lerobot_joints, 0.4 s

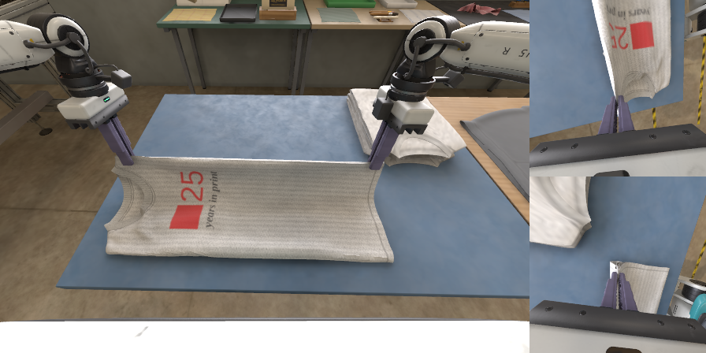R joints 104 44 -110 84 -72 89 -52, 479 -275 99, -19 0 -98, -98 2 19, 5. L joints 104 48 -112 77 -73 91 -66, 493 345 99, -19 0 -98, -98 2 19, 5. Torso joints 324. Base. Head 0 53. Camera 145 0 485, 60 0 -80, 0 -100 0
{"right_j1.pos": 103.8, "right_j2.pos": 43.7, "right_j3.pos": -110.1, "right_j4.pos": 84.4, "right_j5.pos": -72.4, "right_j6.pos": 89.3, "right_j7.pos": -51.5, "right_grip.pos": 4, "left_j1.pos": 103.9, "left_j2.pos": 48.0, "left_j3.pos": -111.7, "left_j4.pos": 76.5, "left_j5.pos": -73.3, "left_j6.pos": 91.2, "left_j7.pos": -65.8, "left_grip.pos": 4, "t1.pos": 323.7, "forward.pos": 0.0, "left.pos": 0.0, "turn_left.pos": 0.0, "pan.pos": -0.1, "tilt.pos": 52.8}

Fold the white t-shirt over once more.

{"right_j1.pos": 99.6, "right_j2.pos": 37.7, "right_j3.pos": -111.6, "right_j4.pos": 73.0, "right_j5.pos": -70.8, "right_j6.pos": 88.8, "right_j7.pos": -57.3, "right_grip.pos": 6, "left_j1.pos": 98.6, "left_j2.pos": 41.0, "left_j3.pos": -111.7, "left_j4.pos": 64.2, "left_j5.pos": -72.4, "left_j6.pos": 91.2, "left_j7.pos": -71.1, "left_grip.pos": 5, "t1.pos": 323.8, "forward.pos": -0.1, "left.pos": 0.0, "turn_left.pos": 0.0, "pan.pos": 0.0, "tilt.pos": 52.7}
